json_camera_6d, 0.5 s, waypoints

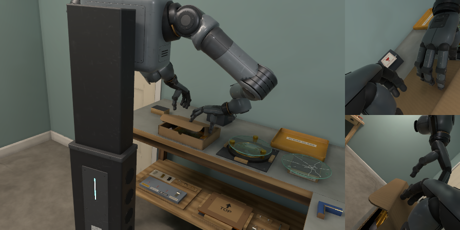R 139 47 1318, -40 75 53, -81 -55 17, 88, tips 17 -6 124, 28 99 125, 6 99 124, -17 99 121. L 39 -43 1354, -8 93 35, -80 15 -58, 50, tips 17 -14 124, 27 -80 125, 6 -80 125, -16 -80 121. Base. Camera 622, 7 -93 -36
{"right": {"position": [0.139, 0.047, 1.318], "rotation": [-0.423, 0.358, -0.833, -0.814, -0.555, 0.174], "gripper": 0.088, "thumb": [0.017, -0.006, 0.124], "index": [0.028, 0.099, 0.125], "middle": [0.006, 0.099, 0.124], "ring": [-0.017, 0.099, 0.121]}, "left": {"position": [0.039, -0.043, 1.354], "rotation": [0.591, 0.331, -0.735, -0.802, 0.149, -0.578], "gripper": 0.050, "thumb": [0.017, -0.014, 0.124], "index": [0.027, -0.080, 0.125], "middle": [0.006, -0.080, 0.125], "ring": [-0.016, -0.080, 0.121]}, "base": [0.000, 0.000, 0.000]}

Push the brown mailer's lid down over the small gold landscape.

{"right": {"position": [0.139, 0.048, 1.318], "rotation": [-0.422, 0.359, -0.832, -0.815, -0.553, 0.174], "gripper": 0.087, "thumb": [0.017, -0.005, 0.124], "index": [0.028, 0.097, 0.125], "middle": [0.006, 0.099, 0.125], "ring": [-0.017, 0.099, 0.121]}, "left": {"position": [0.025, -0.010, 1.328], "rotation": [0.726, 0.272, -0.631, -0.687, 0.321, -0.652], "gripper": 0.050, "thumb": [0.017, -0.014, 0.124], "index": [0.027, -0.081, 0.125], "middle": [0.006, -0.080, 0.125], "ring": [-0.016, -0.080, 0.121]}, "base": [0.000, 0.000, 0.000]}
